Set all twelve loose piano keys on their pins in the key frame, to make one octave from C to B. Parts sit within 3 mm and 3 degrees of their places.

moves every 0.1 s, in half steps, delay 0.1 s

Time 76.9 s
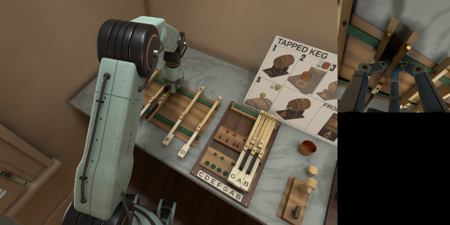C557 R501684402500600500583500444006t500484645i505507643m494506643e477573334

R500452500
R500458500
R500472500
R500486500
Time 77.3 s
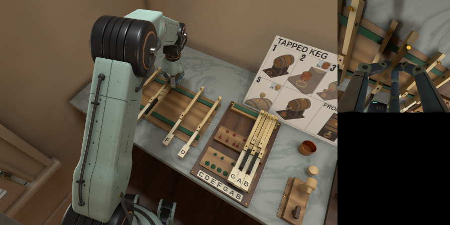C557 R501676402500600500583500444006t500484645i505507643m494507643e476569331

hold
hold
hold
R504486499
R510472493
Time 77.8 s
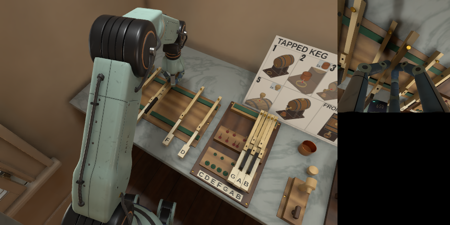C557 R501675402500600500583500444006t500484645i505507643m494507643e476569331

R533466477
R557470461501500502500
R576482449
R585494442499498503500
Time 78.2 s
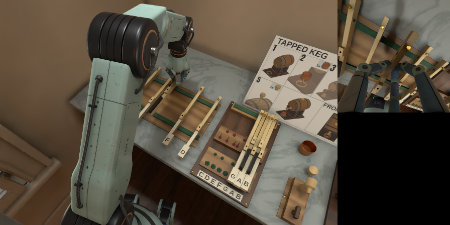C557 R510668396499600500583501444006t500484645i505507643m495507643e480564325

R588498439
R588502439
R590500439
R590500439498500501500
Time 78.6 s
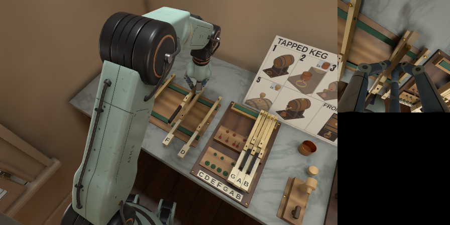C557 R529668383498600500584501445006t500484645i505507643m495507643e487563319

R590500439499500503500
R591500441
R591500441
R590500439
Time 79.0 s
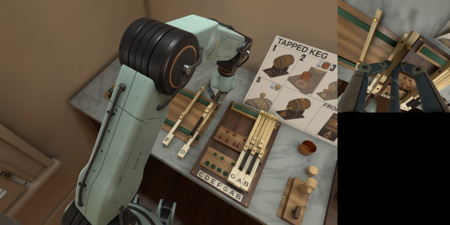C557 R546668371497600500583503445006t500484645i505507643m495507643e494564316

R588500439498500501500
R591502441
R583506445500498500500
R575510450
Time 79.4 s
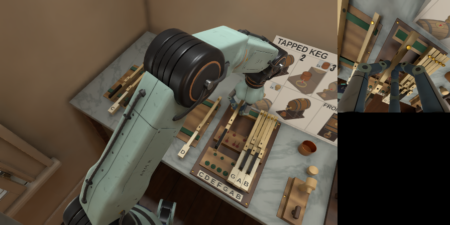C557 R568669356496600499584503445006t500484645i505507643m495507643e506568312

R553510463
R535508477
R516504491
hold
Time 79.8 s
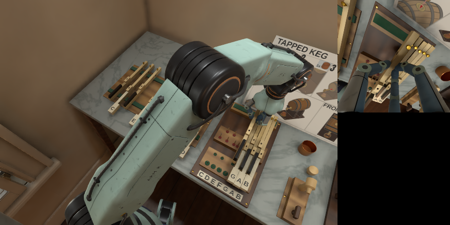C557 R578670349496600500584503446006t500484645i505507643m495507643e511571310

R500500500
hold
hold
R499506503
R499514503498500501500
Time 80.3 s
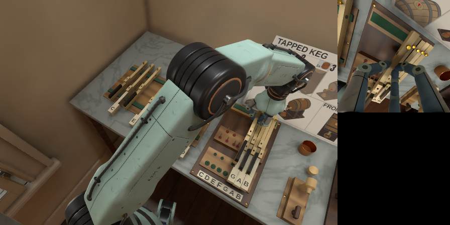C557 R578671349497600499584503446006t500484645i505507643m495507643e511572310

R499516503
R501516502500500500500
R500514500503500497500
R499514498505500496500
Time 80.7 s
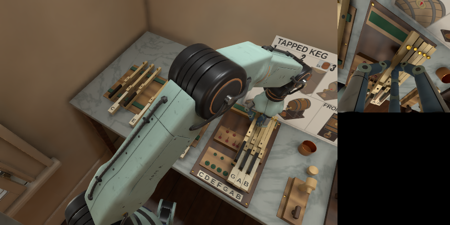C557 R578674349497600499584502446006t500484645i505507643m495507643e512573311

R499512496507500496500
R499512496507500496500
R499510498507500496500
R500508500505500496500
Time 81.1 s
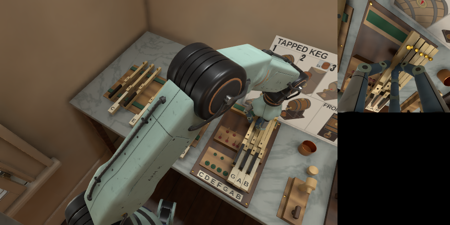C557 R578677349500600504584502446006t500484645i505507643m495507643e511571310

hold
hold
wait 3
Rt500512494i489492492m511492492
Rt500501500i499500500m501500500
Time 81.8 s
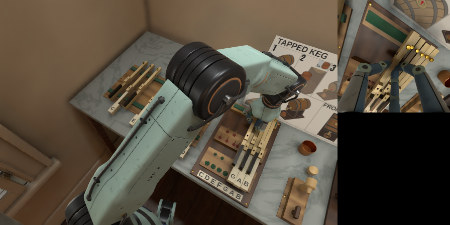C557 R578678349501600505584502446006t500484645i505507643m494507643e511571309

Rt500498500i502501500m498501500
Rt500496500i503502500m497502500
Rt500494500i508503501m492503501
Rt500493500i510503502m491503502
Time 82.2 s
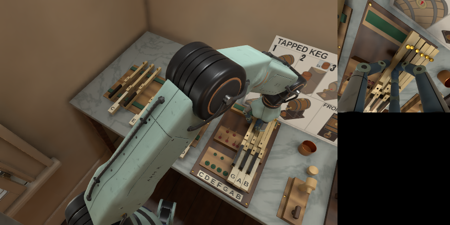C557 R578678349501600505584502446012t500481646i508509643m492508643e511571310

Rt500497501i510503503m490503503
Ri507502502m493502502
Ri505501502m494502502
Rm494502502
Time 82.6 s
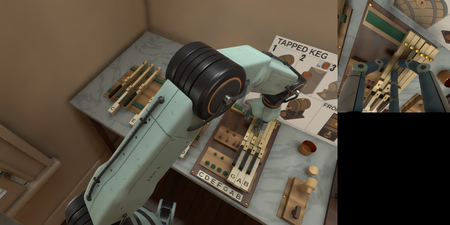C557 R578677349501600505584502446027t500476646i518512646m484511645e511571309

Rm494502502
Ri501500500m494502502
Rm494502502
R497496499t500502499i497498499m500499500
R497482499t500507498i492495497m506496498
R486470509t500511496i486492494m514492494
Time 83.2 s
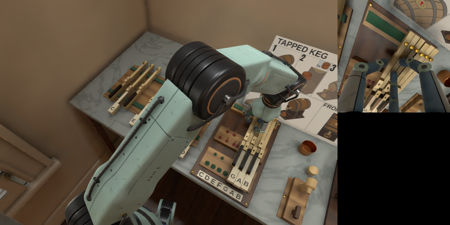C557 R578677349501600505584502446030t500477646i520511646m480511646e511570309

R463466522t500512495i485491492m516491492
R438476536498500501500t500496502i505503503m496503503
R422490547496502501500i510506505
R413500552496502501500
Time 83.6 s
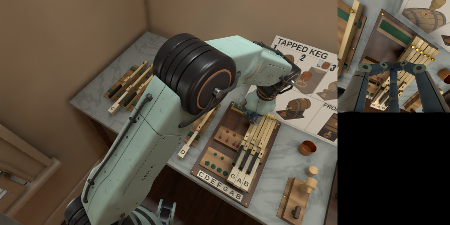C557 R570671353501600505584502446004t500488643i507504641m492504641e505566310

R412502552496500501500m495503502
R411504550496500501500
R410504553496502501500
R412506552
